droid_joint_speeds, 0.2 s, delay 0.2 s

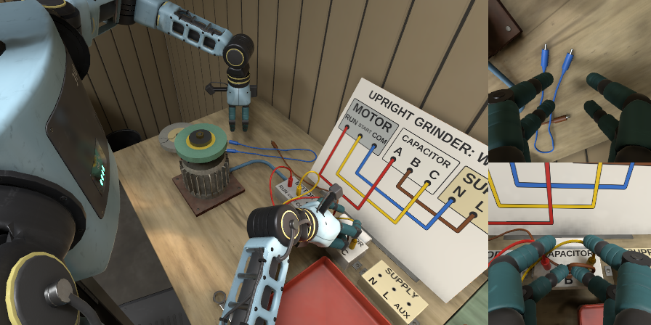R joints 13 26 -49 111 -13 -60 137, 519 -72 902, 80 14 -58, 22 -97 6, 29, tips 19 -22 131, 19 22 131, -19 9 128, -19 -9 128. L joints 75 71 -98 103 80 -71 -74, 427 348 886, -3 1 -100, 32 95 0, 35, tips 19 26 131, 19 -25 131, -19 -25 132, -19 26 131. Torso joints 763. Base. Camera 216 -342 1453, 22 66 -72, 95 -33 -2

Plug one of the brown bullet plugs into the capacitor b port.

[0.03, -0.03, 0.01, -0.05, 0.01, 0.01, -0.02, 0.74, 0.000, 0.000, 0.000, 0.000, 0.000, 0.000, 0.000, 0.000, 0.000, 0.000, 0.000, 0.000, 0.00, 0.00, 0.00, 0.00, 0.00, 0.00, 0.00, 0.69, 0.000, 0.000, 0.000, 0.000, 0.000, 0.000, 0.000, 0.000, 0.000, 0.000, 0.000, 0.000, 0.000, 0.000, 0.000, 0.00]
